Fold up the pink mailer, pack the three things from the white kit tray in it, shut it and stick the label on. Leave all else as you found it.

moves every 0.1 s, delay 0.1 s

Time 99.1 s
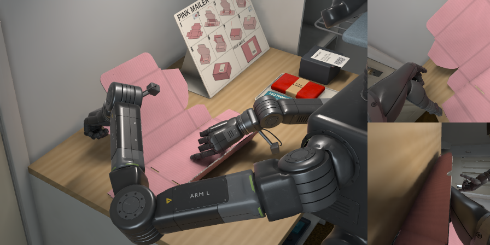C536 R521757570443567548435500424056t514498625i515596626m506543574r490540566l479539559e637730584 L457726537500600500568500426073t515513623i515394624m506456576r490460569l479461567e485697444

R502512502496501496500 L501503501501500499500t500490501i500505501r500500499l501500496
R501511503492501491500 L502508501504500495500t501489502i500510502
R500511504488501486500t516498499 L503512501506499491500t501488501i500511501
R499511504486500484500 L503514501507498490500t500495500
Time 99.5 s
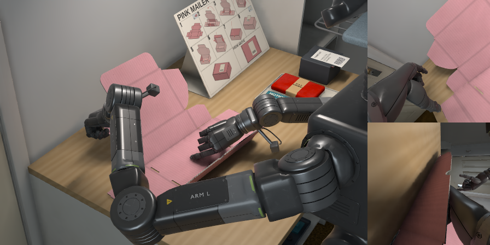C536 R521757570446570546435500424057t514498624i515596625m506543574r490540566l479539559e635729585 L457727538503600502568500426061t515504624i515400625m506456574r490460567l479461561e486698443

R499512504486500484500t515498500 L504514502508499490500t500497500i500505500
R499512504486501484500 L504514502508499490500t500498500i500503500
R499513504486501484500 L504514502508499489500t500491501i500510501m500500498r500499498l500500498
R499514504486500484500 L503515502507499489500t500499500i500502500m500500501r500500499l500500499
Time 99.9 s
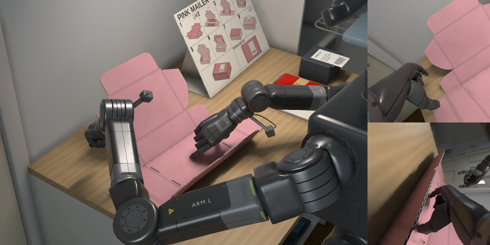C536 R520757570460585533435500424057t514497624i515595626m506543574r490540566l479539559e627724589 L459733538516598513569498427051t515498625i515409625m506456574r490460567l479461560e487703440

R499514504487500484500i503502500 L503515502507499490500i500498500m500500501l500500501
R500515504487500484500 L503514502507499490500m500500501r500500501l500500501
R500515504487500484500t513500500i502503500 L504515501508498490500e504508492
R500516503486501484500i502504499 L504514501508498490500
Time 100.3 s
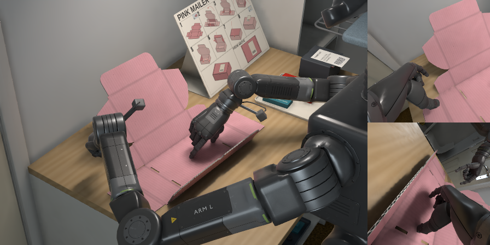C536 R519756571477596518435499424058t516496624i516594626m506543574r490540566l479539559e619720591 L461739539530593523569496428049t515497625i515410626m506456574r490460566l478461560e489707437

R501516502489501486500 L503512501506499491500
R502516501493501491500t511501500
R504516500t510502500
Rt508502500i500503500
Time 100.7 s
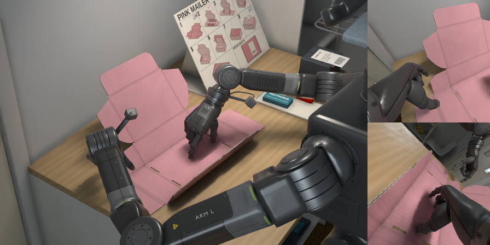C536 R518756571493600505435500424059t518496624i517596625m506543574r490540566l479539559e611717590 L463743539540586531570494429049t515497625i515409626m506456574r490460566l478461560e491710435

Rt508503500
Rt507503500i499503500
L501500501
Rt507504501 L503506504
L509518512
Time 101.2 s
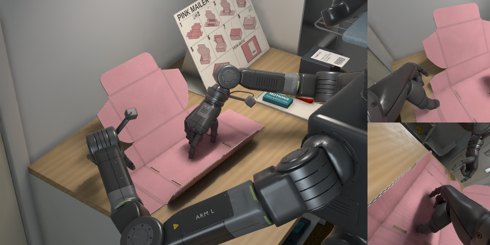C536 R518756571493600505436499424059t517496624i516596625m506543574r490540566l479539559e611717590 L463743540539586531570494429049t515497625i515409626m506456574r490460566l478461560e491710435

Rt507504501 L515521511
Ri499502499 L520510498
Rt506505501 L524496485501501501500
L529491478502501501500i500501500
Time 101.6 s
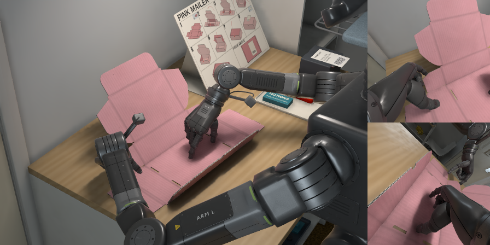C536 R518756571494600505436500424059t517496624i516596625m506543574r490540566l479539559e611717590 L468749542539586531570494429050t515497625i515409626m506456574r490460566l478461560e493713436

Ri499502500 L534490483502501501500
Rt506506501 L538493493502501501500i500503500
Rt506506501 L537494507503502501500i500503500
L532496520503503502500
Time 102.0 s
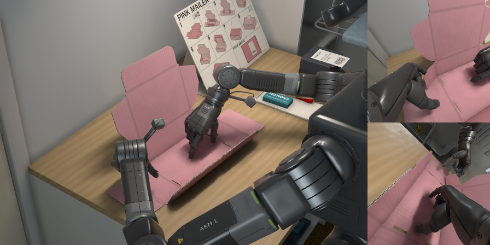C536 R519756571494600505436500423059t516496624i515596625m506543574r490540566l479539559e611717590 L482745536538586534569498428050t515497625i515408625m506456574r490460566l478461560e495714425

L524500530503503502500i501502500
Rt506507502 L513504537502504502500
Ri500502500 L503511538501504502500
L497520535501505502500
